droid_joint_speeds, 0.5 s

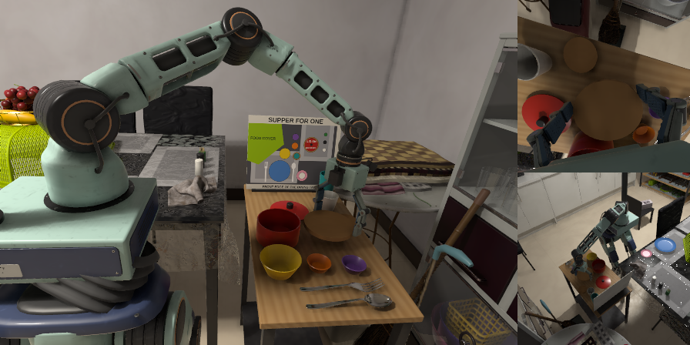R joints 51 63 -38 77 42 55 -39, 197 -570 789, -1 1 -100, -86 -51 0, 130. Torso joints 339. Base. Camera -494 -247 1248, 91 -12 -41, -10 -99 6

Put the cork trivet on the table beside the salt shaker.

[-0.23, -0.29, -0.08, 0.24, -0.11, 0.06, 0.12, 0.13, 0.000, 0.000, 0.000, 0.000]
